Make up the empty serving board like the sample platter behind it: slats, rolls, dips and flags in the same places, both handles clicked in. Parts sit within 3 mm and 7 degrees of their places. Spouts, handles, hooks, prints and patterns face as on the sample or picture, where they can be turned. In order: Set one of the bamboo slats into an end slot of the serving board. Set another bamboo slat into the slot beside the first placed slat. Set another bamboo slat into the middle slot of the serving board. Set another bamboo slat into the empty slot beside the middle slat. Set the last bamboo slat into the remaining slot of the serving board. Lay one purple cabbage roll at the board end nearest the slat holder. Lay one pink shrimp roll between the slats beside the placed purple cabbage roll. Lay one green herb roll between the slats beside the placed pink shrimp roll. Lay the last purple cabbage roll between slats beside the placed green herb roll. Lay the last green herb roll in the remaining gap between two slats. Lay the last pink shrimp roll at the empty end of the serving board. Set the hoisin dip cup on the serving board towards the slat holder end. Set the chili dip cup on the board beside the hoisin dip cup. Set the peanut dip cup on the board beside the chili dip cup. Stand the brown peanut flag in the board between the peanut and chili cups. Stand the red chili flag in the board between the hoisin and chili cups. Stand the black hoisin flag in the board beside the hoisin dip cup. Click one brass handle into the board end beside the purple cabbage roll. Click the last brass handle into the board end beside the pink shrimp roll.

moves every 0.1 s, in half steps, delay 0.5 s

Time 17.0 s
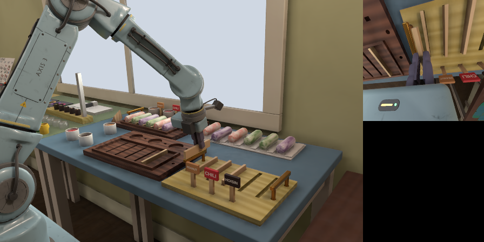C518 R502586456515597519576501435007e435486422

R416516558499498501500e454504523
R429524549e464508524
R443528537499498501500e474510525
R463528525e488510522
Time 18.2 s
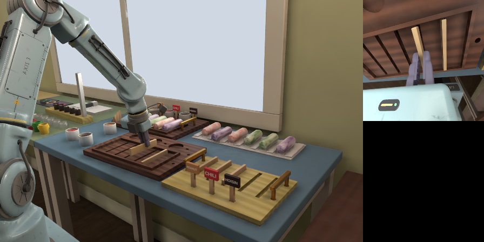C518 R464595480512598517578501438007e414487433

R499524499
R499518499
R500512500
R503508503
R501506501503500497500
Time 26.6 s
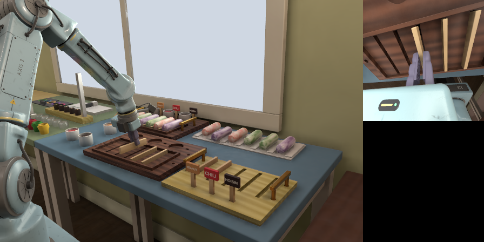C518 R454596487513598517578501438007e405490438

R500508500506500497500
R499508499505500494500
R499506499504500496500
R499504499
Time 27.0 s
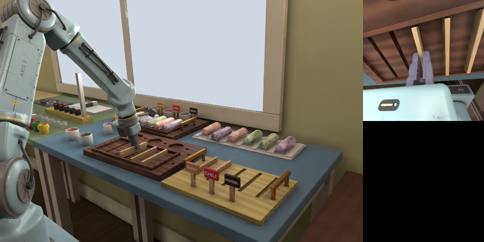C518 R455600487513598517578500437007e407491440

hold
hold
R499500501500500500513
hold
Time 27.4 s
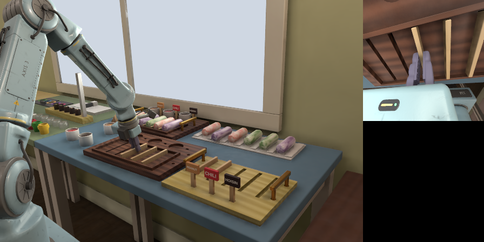C518 R455602487515597520578501438007e408491439

hold
hold
R500492500
R503476497
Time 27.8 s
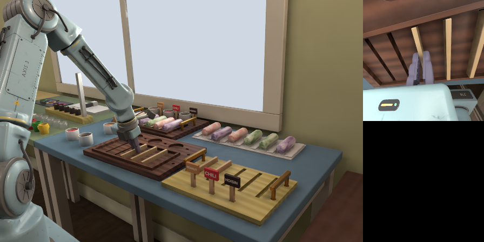C518 R454602487515597521578501437008e408491439

R511462491
R524460486
R542466476
R564472461500502500500
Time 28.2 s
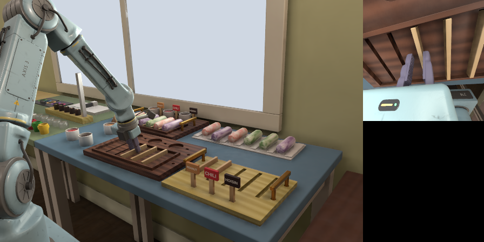C518 R454601487515597520578501437020e407491439

R580476449
R587482445500502500500
R587486445
R589490446500502500500
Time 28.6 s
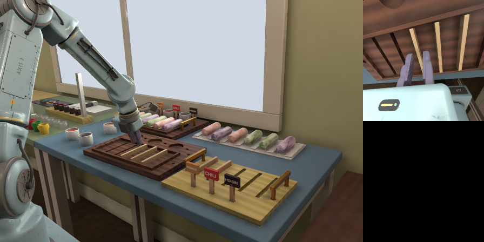C518 R458594485515597521578501438020e407488435

R589496446
R589498446500502500500
R587500445
R586502446499502499500
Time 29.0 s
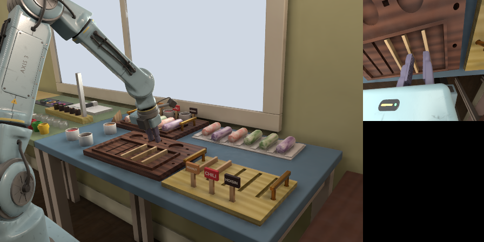C518 R476589474516597521577501436020e416486430

R587508448499504499500
R586512446
R578516452e565522484
R565522460
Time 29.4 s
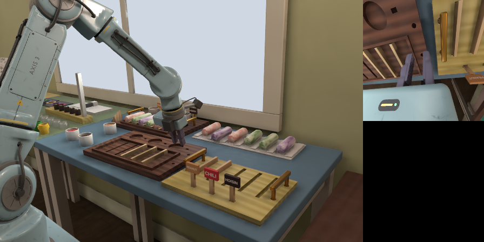C518 R496588462516596521576501435020e428487427

R544528473500502500500
R522536485
R507538496
R500534500
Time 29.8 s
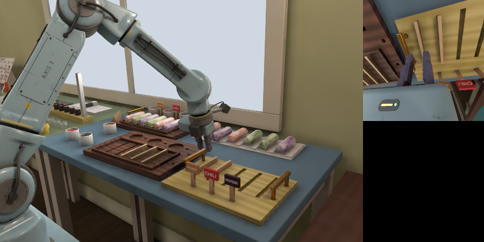C518 R515590451517597520575501434020e441491425

R497526503
R496520504
R496514504
hold
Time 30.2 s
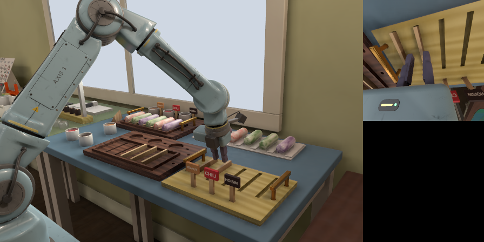C518 R523598446516597520575501433020e453497424

hold
hold
R500500500500500500480
hold
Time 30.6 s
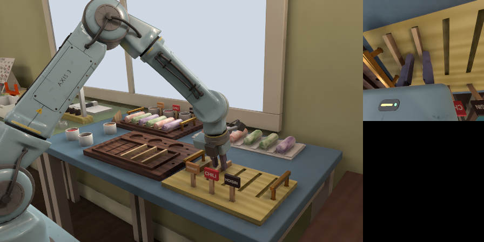C518 R523603447517597520575501433020e454499425

hold
hold
hold
hold
R500490500
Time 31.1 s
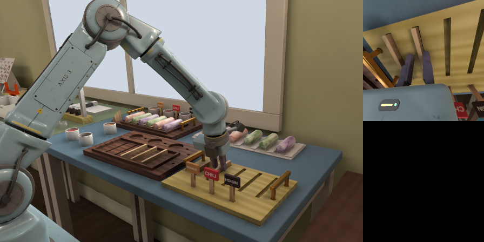C518 R523603447517597520575501433019e455499425

R500474500
R494458503
R486452509
R468450519
